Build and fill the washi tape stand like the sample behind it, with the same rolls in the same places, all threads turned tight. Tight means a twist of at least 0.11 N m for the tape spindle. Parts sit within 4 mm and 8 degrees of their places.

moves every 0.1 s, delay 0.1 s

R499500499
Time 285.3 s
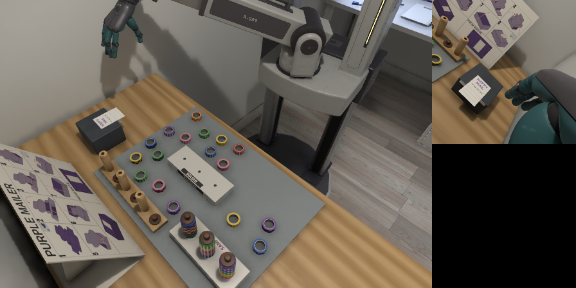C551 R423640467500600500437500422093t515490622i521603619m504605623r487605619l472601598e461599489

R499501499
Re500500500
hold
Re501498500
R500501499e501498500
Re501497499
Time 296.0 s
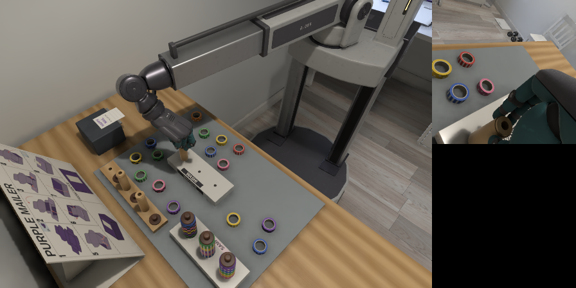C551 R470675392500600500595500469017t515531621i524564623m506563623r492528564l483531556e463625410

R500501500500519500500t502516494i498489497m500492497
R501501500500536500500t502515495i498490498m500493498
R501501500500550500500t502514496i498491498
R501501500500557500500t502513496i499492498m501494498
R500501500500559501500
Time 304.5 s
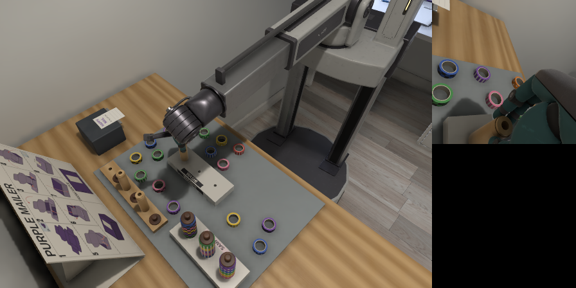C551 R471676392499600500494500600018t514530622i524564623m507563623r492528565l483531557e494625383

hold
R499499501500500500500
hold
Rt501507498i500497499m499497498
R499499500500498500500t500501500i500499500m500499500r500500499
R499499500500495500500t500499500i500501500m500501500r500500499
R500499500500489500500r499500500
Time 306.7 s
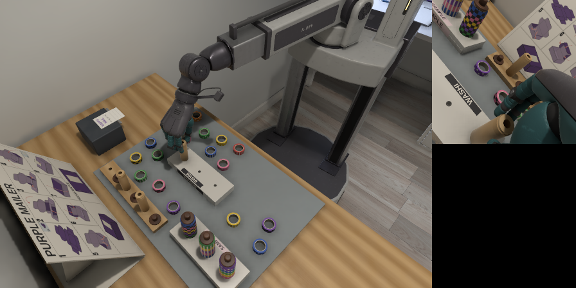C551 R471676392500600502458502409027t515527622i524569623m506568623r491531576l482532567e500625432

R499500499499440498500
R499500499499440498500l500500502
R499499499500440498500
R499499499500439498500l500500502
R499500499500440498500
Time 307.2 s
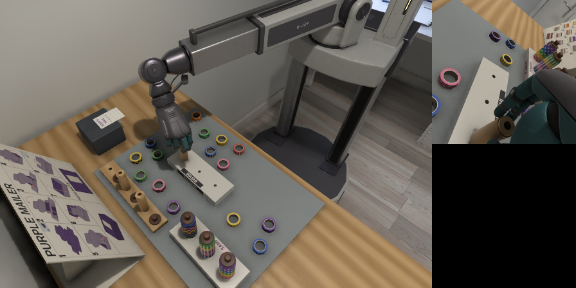C551 R471676392499600500561501421027t515527622i524569623m506568623r491531578l482532569e473625425

R499500499501447498500
R499499499501468498500
R499499499
hold
hold
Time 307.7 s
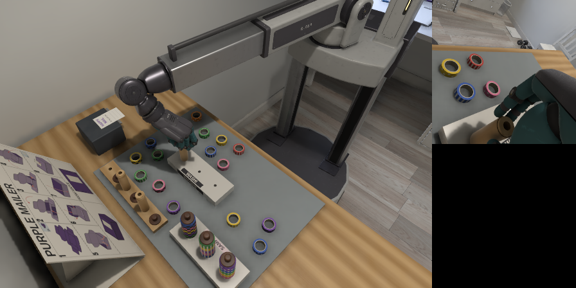C551 R470676392500600500598500480027t515527622i524569623m506568623r491531578l482532570e463625408

R500500500500502500500t500503500i500498500m500497500
R500500500500503500500t500506500i500495500m500495500
R500500500500504500500i500495500m500495500
R499500499500504500500t500501500i500495500m500497500
R500500500500505500500t501504499i500499500m500498499
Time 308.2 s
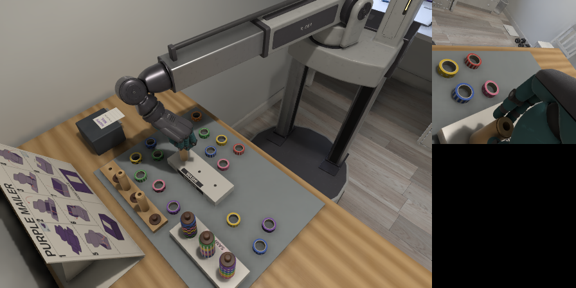C551 R470676392500600500597500476021t515529623i524565623m506565623r491531578l482532570e463625409

R500500500500510500500t501509497i499497499m500496498r500499497l501500498
R499500500500528500500t501512496i499496499m500494498r500499496l502499496
R499500500500548500500t501509497i499497499m500496498
R500500501500558500500t501510497i499495499m499494498r500499496l502499496
R500500500500561501500t502510497i499494499r500499496l502500496
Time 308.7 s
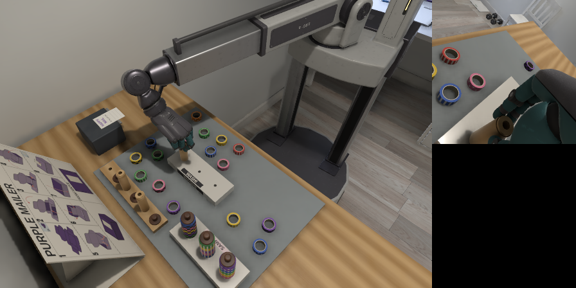C551 R470676392500600501580500440019t515531622i524564623m507565623r491530575l483531567e467625418

R500500500500561501500t502512497m499493498r500499496l501499496
R500500500500561501500t502512496i499493499r500499496l501499496
R500500501500561501500r500499496l500500497
R500500501500560502500r500499496
R500500500500559502500m500493497r500499496l500500498
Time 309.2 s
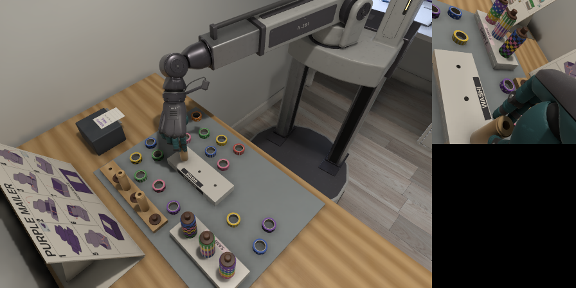C551 R471676392502600501484501401018t515531622i524564623m506565623r492529570l484530560e492625433

R500500500500558502500r500500496l500501498
R500500500501558501500
R500499500501558501500r500500497l500501499
R499499500501558502500r500500497
R499499500502560502500
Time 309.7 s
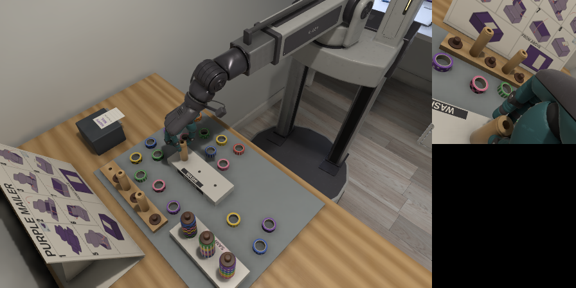C551 R471676392502600500406502465018t515531622i524564623m506564623r492528566l483531557e513625422

R499499500502561501500
R499499500502561501500
R499499500501561501500
R499499500501560500500
R499500500501560500500t500512496m500495498r500501498
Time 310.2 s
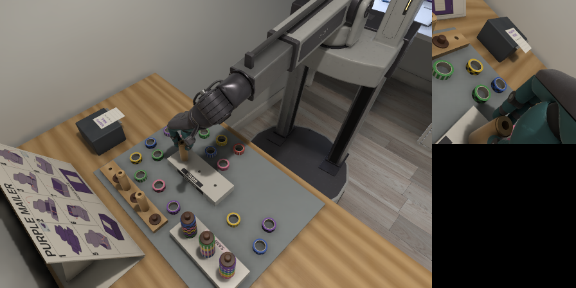C551 R471676392500600499425500566018t515531622i524563623m506563622r492528565l483531557e510625396

R499500500501559499500
R499499501501541499500
R499499501501518499500
Rt502511497i499496499m501496499
Rt502512497i499495499
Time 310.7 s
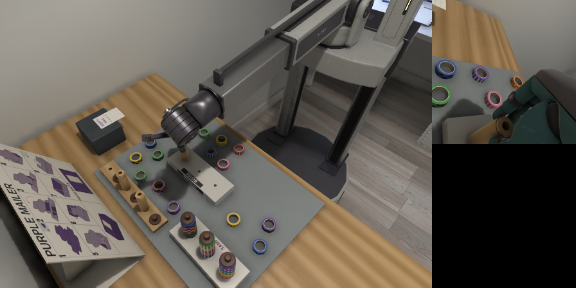C551 R471676392500600501495499600018t514530622i524563623m506563622r492529564l483531556e492626382

Rt502511497i499496499m500496499
R500499500499498500500t501505499i499498500m500498500r500500499
R500499500499497500500t500500499i500501500m499500500r500500501
R500500500500492500500m500501499r499500500
R500500500500485500500t499500499i500501500r500500499
R500500500500470499500t499500500i500501500m500501500r500500499
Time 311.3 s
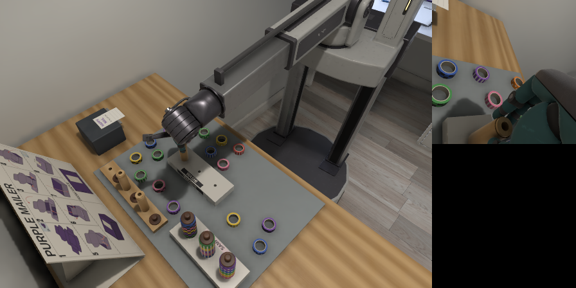C551 R471676392500600500490500600021t514528622i524564623m506564623r492529565l483531557e494625383

R500500500500453499500t500498500i500502500m500503500
R500500501500443500500t500497500i500503500
R500500501499440500500t500498500
R500500501499440500500i500503500r500500503l500500502
R500500501499440500500t501501500l500500508
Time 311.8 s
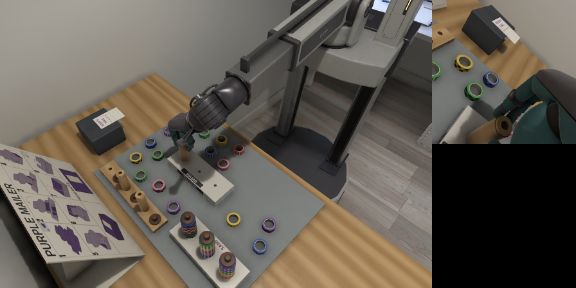C551 R471676392502600501421501562026t514526622i524567623m506567622r492529565l483531557e510625396

R500500500499439500500r499501509l500499508
R499500500498440500500i500500499l500500505
R499500501498441500500r499502506l500500505
R498499501498442500500i500499500m500501501r500501503l500500504
R498499500498442500500r500501503l500500504
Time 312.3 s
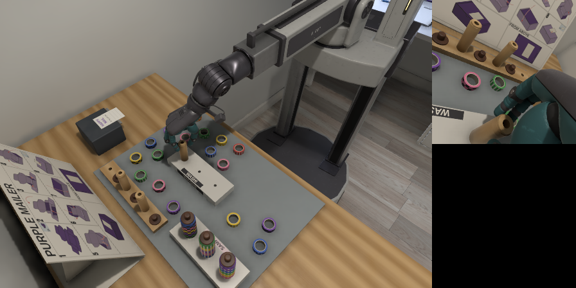C551 R471676392502600502408502460026t514527622i524569623m506568622r491530574l482531565e513625422

R498500500498441499500l500501502
R498500500498441499500l500501502
R498500499498440499500
R498499499499439499500l500501502
R498499499499439498500
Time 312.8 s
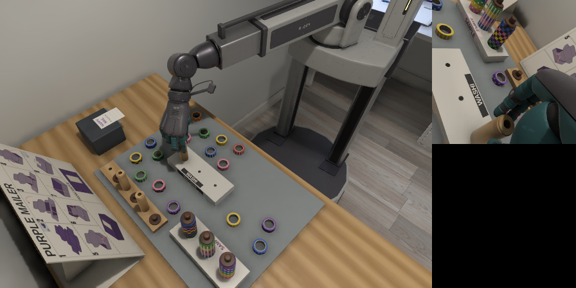C551 R471676392500600501489501401027t514527622i524568623m506569623r491531578l482531569e491625433

R498500499499440498500
R499500499500440498500
R499500499500440498500
R499499499500440498500
R499499499500457498500
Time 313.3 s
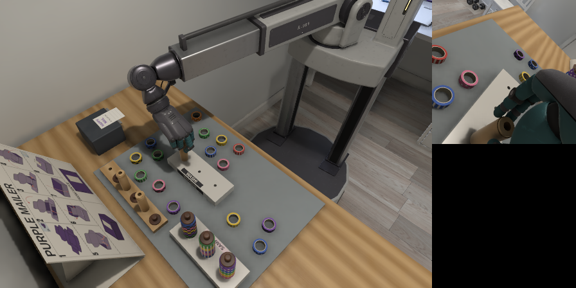C551 R471676392499600500583501444027t514527622i524568623m506569623r491531578l482532570e467625418

R499499498501480499500
hold
R500500500
Ri500498500m500498500
R500500500500501499500t501504501i500494500m500495500
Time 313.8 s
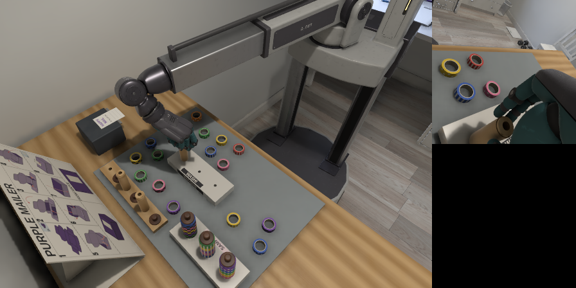C551 R470676392500600500598500479027t514527622i524568623m506569623r491531578l482532570e463625408

R499500500500503500500t501504500i500493499m500494499
R499500500500504500500t501505500m500494499
R499500500500504500500t500502499i499499500m500498499
R499500500500505500500t501507498i499497500m500496499r500500498l501500500
R499500500500507500500t501511496i499495499m500494498r500499496l501500497
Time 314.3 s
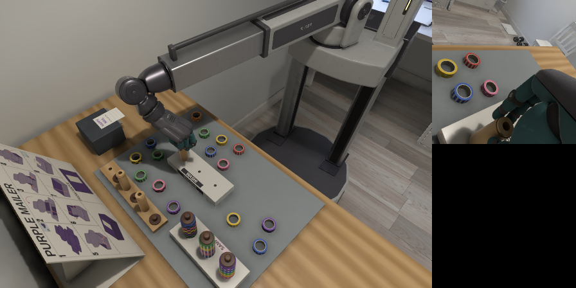C551 R470676392500600500597500474020t515529622i524564623m506565623r491531578l482532570e463626409

R499500500500522500500t502512496i499493498m500493497l502499496
R499500500500542500500t501512496m500492497r500499496
R500500500500556501500i498493499r500499496l502500496
R500500501500560501500t501511497r500499496l501499496
R500500501500561501500r500499496l501499496
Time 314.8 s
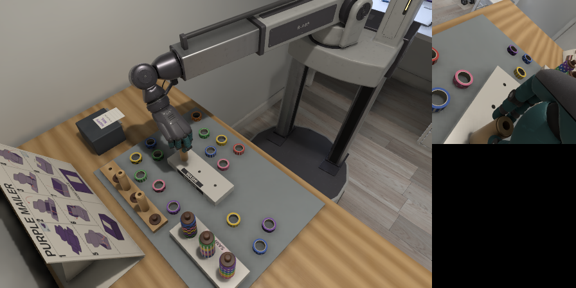C551 R470676392500600501562501422018t515531621i524563623m506565623r492530573l483531564e469625422

R499500500500561501500r500499496l501499496
R499500501500561501500r500499496
R499500501500561501500r500499496
R500500501500560502500r500499496l500501499
R500500501500558502500
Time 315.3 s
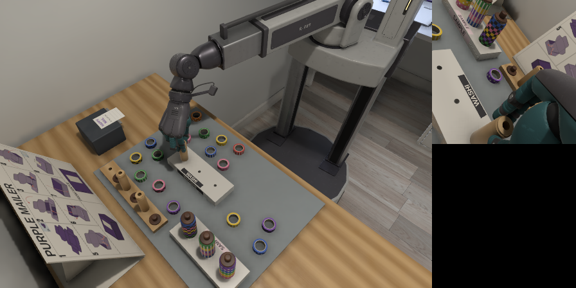C551 R471676392502600501459501409018t515531622i524563623m507565623r492528568l484530559e496625433

R500500501501557502500
R500500501501557501500r500500497l500501499
R500500501501559501500
R499500501501560501500
R499500501502561501500
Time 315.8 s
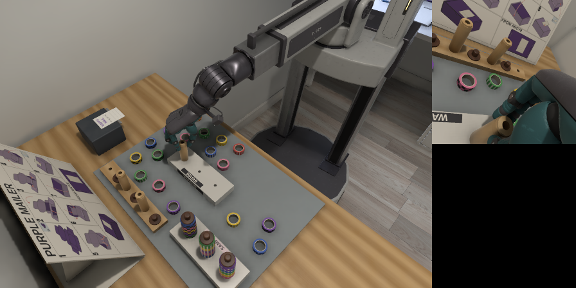C551 R471676392502600499401502489018t515531622i524563623m507564623r492528565l483531557e514625419

R499500500502561501500
R499500500502560501500r500501498
R500500500502561500500
R500500501501561500500
R500500500501560500500
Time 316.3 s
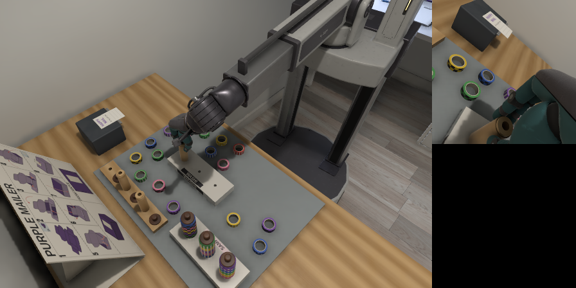C551 R471676392500600499445501583018t516530622i524563623m507564623r492529564l483531556e507625392

R500499500501547499500
R500499500501524499500
hold
hold
Rt500509497i500495499m499495498
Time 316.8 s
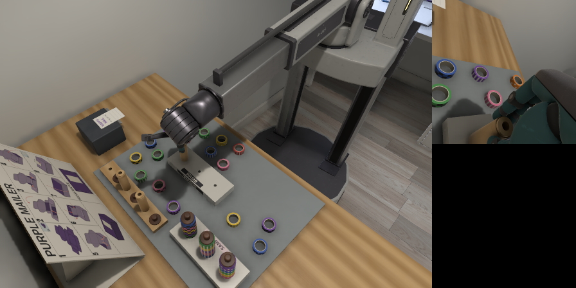C551 R471676392500600500495500600018t515530622i524563623m506564623r492529564l483531556e492626383

R500500501500496500500t500503499i500498499m500498499r500500499
R500500501500490500500t500499500i500501500m500501500r500500501
R500499500500483500500r499500500
R500500500500468499500t499500500i499501500m500502500r500500499
R500500500500454499500t499500500i500501500r500500499
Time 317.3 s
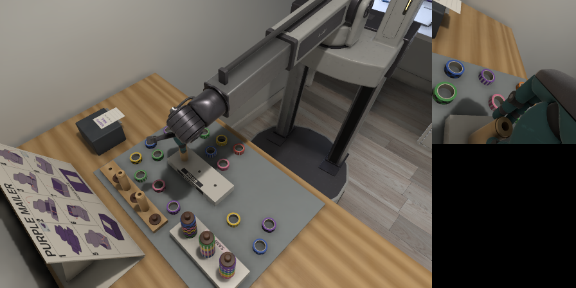C551 R471676392500600500477500597021t516528622i524564623m506565623r492529565l483531556e495626384

R501500501500447500500t500497500i500503500m500503500
R500499501499445500500t500496500i500504500m500503500
R500500501499445500500t500498500
R499500501499446501500r500500502l500500502
R499500501499446501500t500501500r500501506l500500504
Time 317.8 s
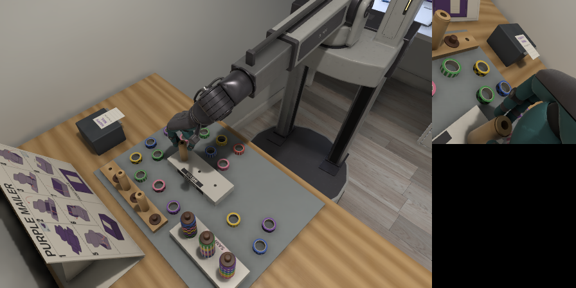C551 R471676392502600501408501539028t515525622i524569623m506568623r492529565l483531556e512625400

R499500500499446500500t500501500l500500509
R499500500499445500500l499501510
R499500501498445500500r499502507
R498499501498446500500i500499500r499502506l500501506
R498499501498450500500r499501503
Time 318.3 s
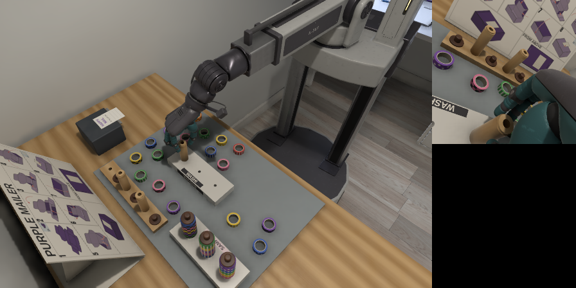C551 R471677392501600501416502446028t515526622i524569623m506569623r492530574l482532567e512625424

R498499500498467501500r500500502
Rr500500501
Rl500500501
R499500500
hold
hold
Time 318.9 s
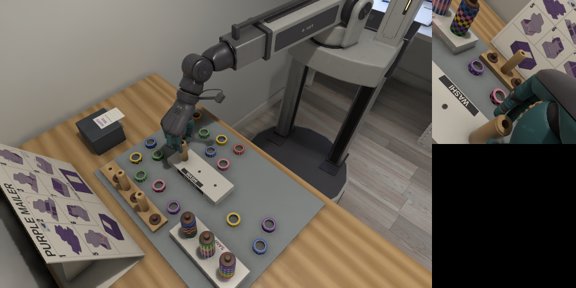C551 R471676392500600500442500418027t515526622i524568623m506569623r492531578l481532570e504625432

hold
R499501500
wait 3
R499500500500501499500t500504500i500495500m500496500
R499500499500503499500t500506500i500493500m500495500
R499500499500504500500i500496500m500495500
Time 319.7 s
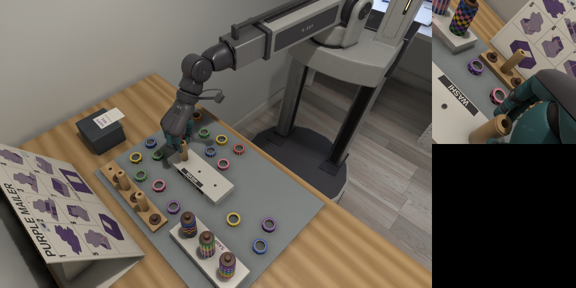C551 R470676392501600500442500419024t515528622i524567623m506567623r492531578l481532570e504625432

R500500500501505500500t500505500i500499500m500495500
R500500500500505500500t500502499i499497500m500499500
R500500500500509500500t501513495i498490498m500494497r500500498l501500499
R500501500501525500500t503524489i497484496m499488494r500499496l502499496
R500501499501542500500t503524490i498485496
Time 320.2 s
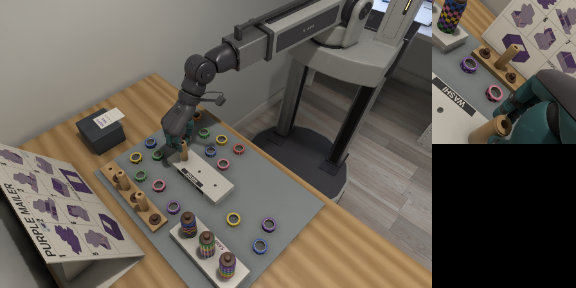C551 R470676392501600500431501428018t515531622i524565623m506564623r492531577l482532570e506625430

R500500499500551501500t504524490i498484496m499488495r500499496l502500496
R500500499500553501500t504526488i497483495m500487494r500499496l502500496
R500500499501553501500t506529486i496481495m500486494r500499496l501500496
R499501499501552501500t506531485i496480494r500499496l501499496
R499502499501542501500r500499496l500499496
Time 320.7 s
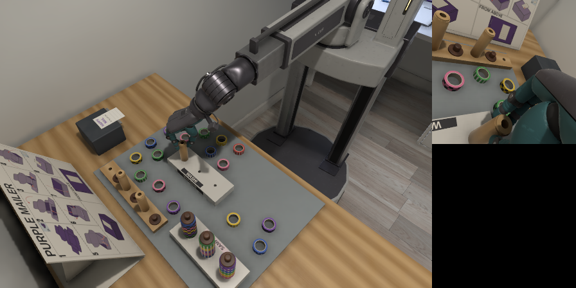C551 R471677392501600500400501510016t514532622i524564623m506562622r492530571l483531562e515625414

R499503499501532500500r500499496
R498503499501527499500r500499496l500500498
R498503499501525499500r500500496l501501498
R498503500501525500500
R498503500501525500500
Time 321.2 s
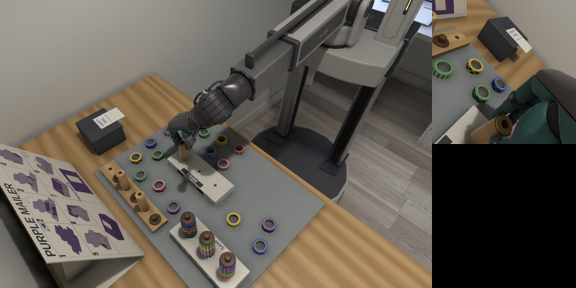C551 R471677392500600500421500561016t513532622i524563623m506562622r492528566l483531558e512626398

R498503500501525499500t508531485r500500497
R498503500500525499500
R498503500500525499500
R498503500500524499500t511531484
R498503501501519499500
